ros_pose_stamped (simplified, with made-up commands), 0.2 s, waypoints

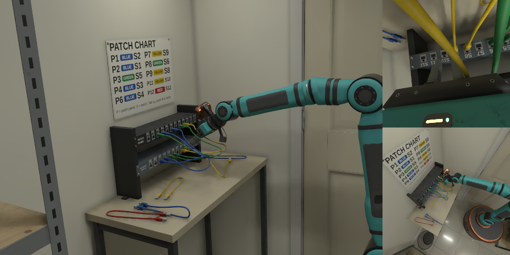R 856 48 144, 77 8 -63, -11 99 0, 23. Camera -175 1374 599, 60 -76 -23, -79 -61 -6
pose: {position: {x: 0.8556, y: 0.0476, z: 0.1445}, orientation: {x: -0.049, y: 0.902, z: 0.023, w: 0.428}}
gripper: {position: 0.0229}

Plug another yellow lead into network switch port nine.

pose: {position: {x: 0.8400, y: -0.0132, z: 0.1517}, orientation: {x: 0.010, y: 0.911, z: -0.002, w: 0.413}}
